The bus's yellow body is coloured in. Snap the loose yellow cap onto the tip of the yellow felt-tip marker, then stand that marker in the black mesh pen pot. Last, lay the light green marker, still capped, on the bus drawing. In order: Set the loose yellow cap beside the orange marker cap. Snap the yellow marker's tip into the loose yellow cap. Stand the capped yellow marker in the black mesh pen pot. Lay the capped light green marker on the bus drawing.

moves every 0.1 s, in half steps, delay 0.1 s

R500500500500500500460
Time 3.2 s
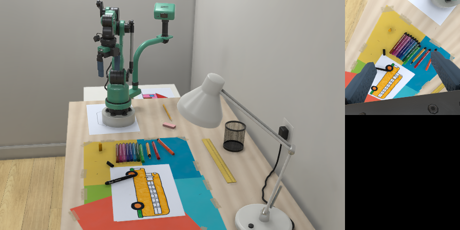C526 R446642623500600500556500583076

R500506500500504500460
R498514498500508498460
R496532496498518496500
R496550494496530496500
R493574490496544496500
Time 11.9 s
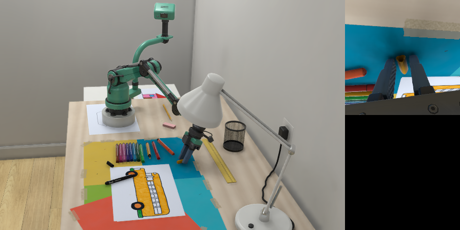C526 R515717597462590481545500411018

R500500500500500500497
R500500500500500500497
R500500500500500500497
R500500500500500500497
R500500500500500500497
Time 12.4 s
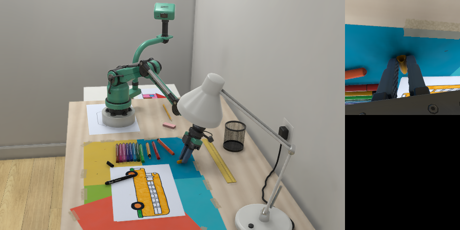C526 R515717597462590481545500411012

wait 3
R500498500505500492500
R500496500509500481500
R498494500516500467500
R500490502525500452500
R500484502530500442500
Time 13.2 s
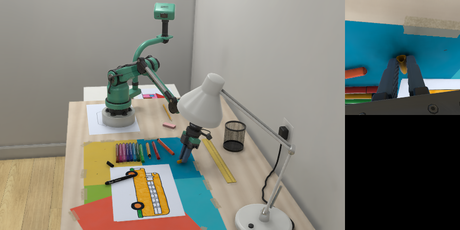C526 R515716597478597489545500411012

R500482502532500438500
R500482502532500436500
R502484502534500434500
R502488500534500436500
R500492500532500436500
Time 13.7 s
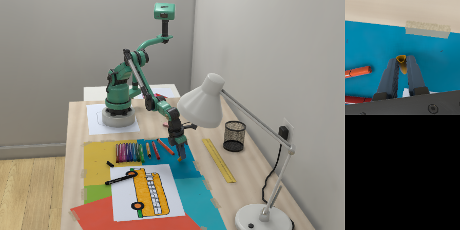C526 R515711597539590520545500411012

R498494500532500436500
R498496500532500438500
R498496500529500444500
R496496500525500452500
R496496500518500467500
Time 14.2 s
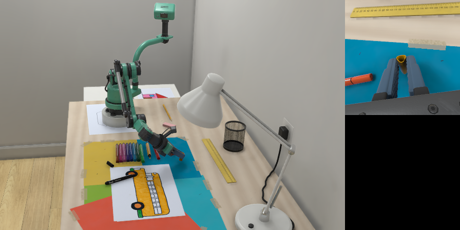C526 R514710597574555537545500411012

R498498500511500479500
hold
hold
hold
R500502500
R500506498
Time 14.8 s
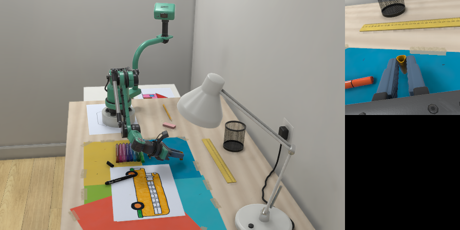C526 R514710597581542541545500411012

R502510498
R502512500
R500510500
R500508500500500500516
hold
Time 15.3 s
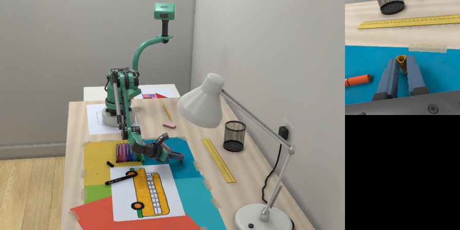C526 R514712597581542541545500411012

hold
hold
hold
hold
R498494498
R494488498
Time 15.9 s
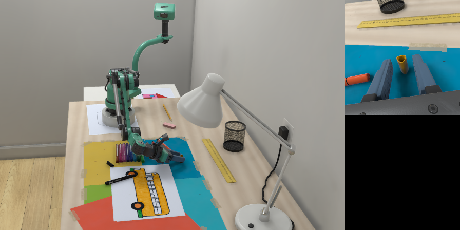C526 R514713597581542541545500411028

R490476497500498500500
R484470497498496504497
R476472505493488510500
R471480518487478519500
R464492532480464529500
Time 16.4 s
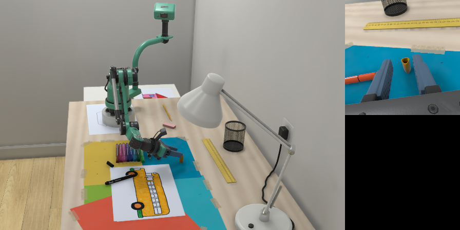C526 R510707597576548544550499414027

R457500543472454538497
R453506547464448538500
R449506547458444539497
R449506545454444535500
R451506543452446529500
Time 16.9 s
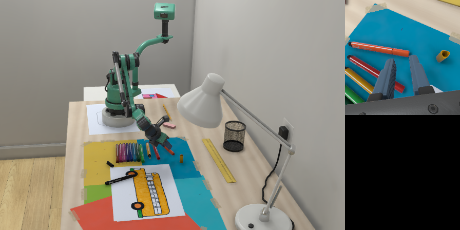C526 R498707608534581548582499443019

R453506543447444525500
R454504539445444519500
R458504535447446513500
R460502535448448507497
R468500530454456503500
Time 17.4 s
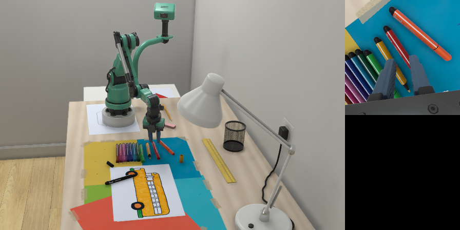C526 R486708619502599512599500489019

R475500524462464500497
R483500515476476499500
R491500511486486499500
R496500504494492498500
R500500502498498500500
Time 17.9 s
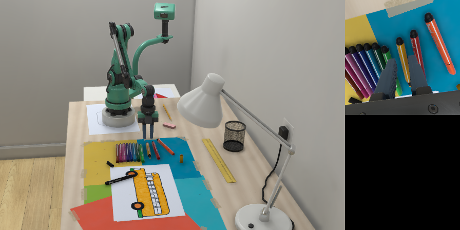C526 R481708624502599486599500514016

R500498500
hold
R500500500
R500502500
R500508500
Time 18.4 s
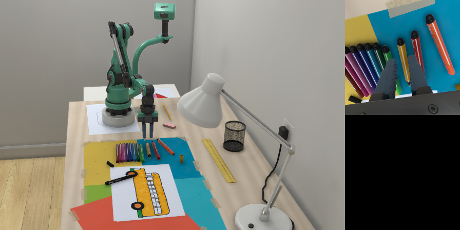C526 R481708624502599486599500515016

R500516500
R500528500
R500534498
R500532498
R500526500
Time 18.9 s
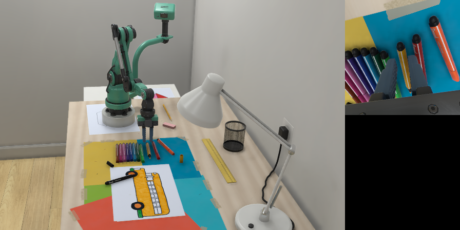C526 R481714623502599486599500515016

R500518500
R500512500
R500506500
hold
hold
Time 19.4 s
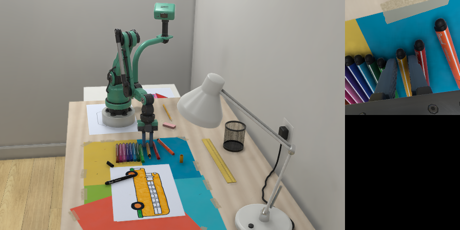C526 R481717623502599486599500515016

R500500500500500500484
hold
hold
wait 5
R500494500
R500486500
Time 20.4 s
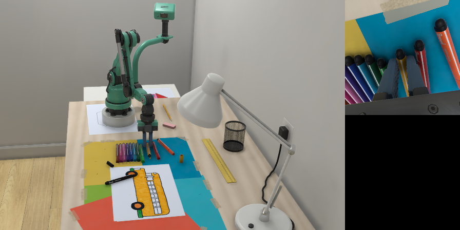C526 R481717623502599486599500515011

R500472500502502500500
R502462498504504500500
R510458493510514501500
R517460487520528501500
R525464478534544500500
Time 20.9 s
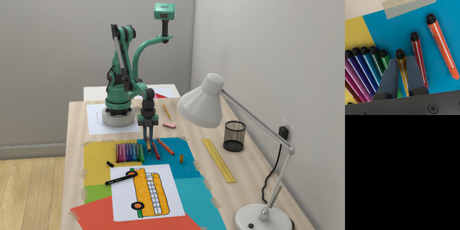C526 R483709622500600492600500508011

R532466474542554495500
R540466471546560491500
R546466467547562485500
R548466465551560479500
R548464465550558473500
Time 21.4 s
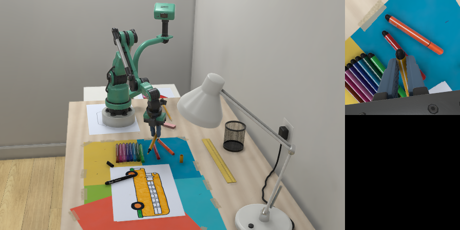C526 R492700615513595528591499459011

R550462467552552467500
R550462467550544459500
R550460463549538451500
R550458461549536447500
R548458461545534443500
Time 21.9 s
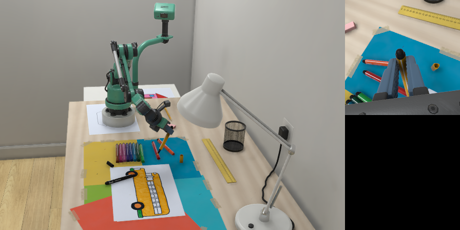C526 R505690606559562552566500425011

R546458461541532443500
R536466468531526450500
R527478476522520463500
R515492485513512477500
R508502494
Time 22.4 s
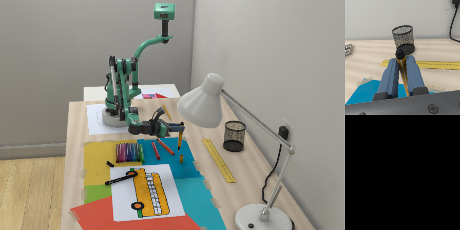C526 R514682598587517546546500411011

R502506498
R500506500500500500500
R500504500
hold
hold
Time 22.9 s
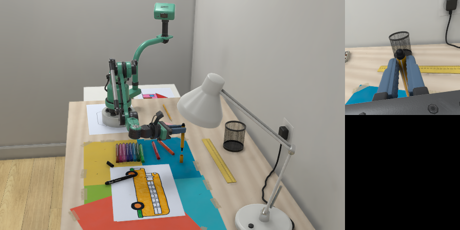C526 R515683597588514545546500411011

R500504500
R500510500
R500516500
R500522502
R500524502
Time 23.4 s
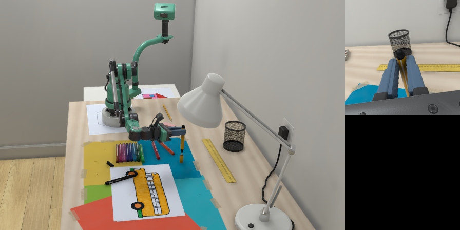C526 R515686597588514545546500411011

R500524500
R500524500
R500520500
R500518500
R500516500
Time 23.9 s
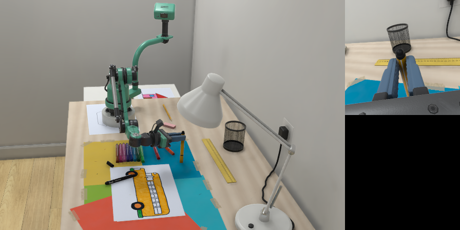C526 R515691597588514545546500411011

R500514500
R500518500
hold
hold
hold
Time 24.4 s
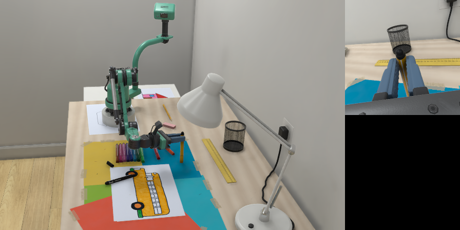C526 R514691597588511546546500411011

R502510502
R502500502
R504480502
R506460504
R521446513
R540444526
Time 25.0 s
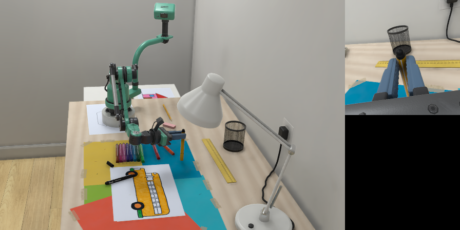C526 R516686598588514545546500411011

R563446540
R579448549
R590450557
R596450560
R594452558
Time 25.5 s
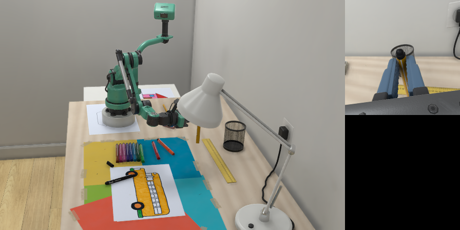C526 R535673609588514545546500411011

R590456557
R577462547
R560468538
R542478527
R525488516
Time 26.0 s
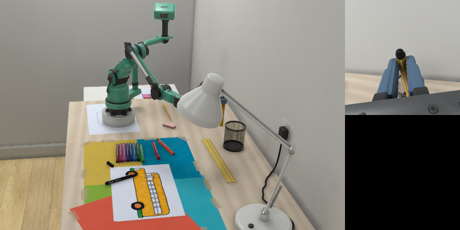C526 R554662622588514545546500411011

R510494505
R502498502
R500500500
hold
R502500500
R508502503
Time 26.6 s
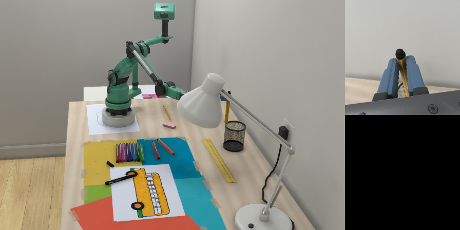C526 R557661623588514545546500411011

R517504509
R531510518498498502500
R544516525498498504500
R546528527498500504500
R539542522496502506500
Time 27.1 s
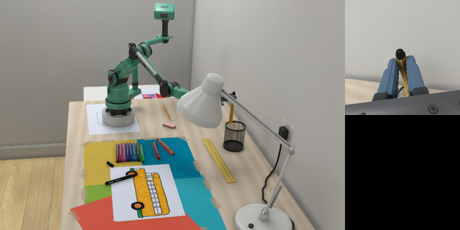C526 R564664627587516546547500412011

R529562516496500506500
R519576511496500506500
R510582505496500506500
R508580503496500506500
R506564504498500506500
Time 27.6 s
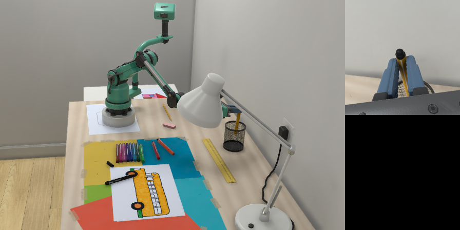C526 R570681631587522545546500411011

R504546502498500504500
R500528500
R500516500500500500514
hold
hold
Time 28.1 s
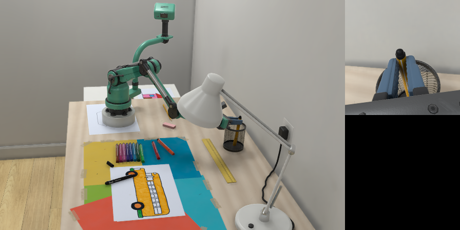C526 R571691631586524545546500411011

hold
hold
hold
hold
R496492496
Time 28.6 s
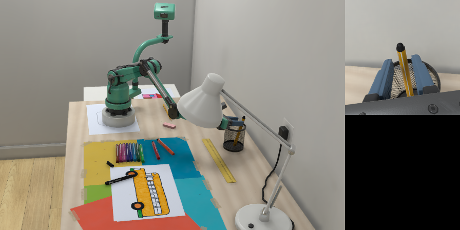C526 R571691631586524545546500411025

R490482495
R481468491498500502500
R471460488496496504494
R453468485493488512500
R435484480487480523500
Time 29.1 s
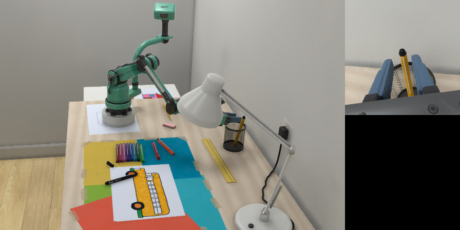C526 R566684629585527546548500412025

R412506477478470533500
R394526475467460542500
R384538473459456545500
R378544470455452545500
R380544465451452543500
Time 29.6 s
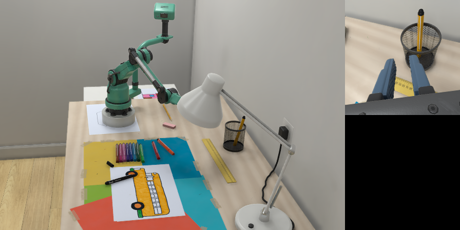C526 R541688623554564555572499431019

R377544462446452539500
R379540461444452532500
R381538459440452528500
R383538457437452522500
R387536457437452518500
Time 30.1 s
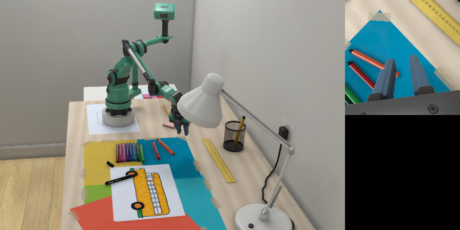C526 R509699613510596527595499468019

R389536455435452512500
R395532456436454508500
R410526464446460503500
R430520470456468501500
R455512479470478498500
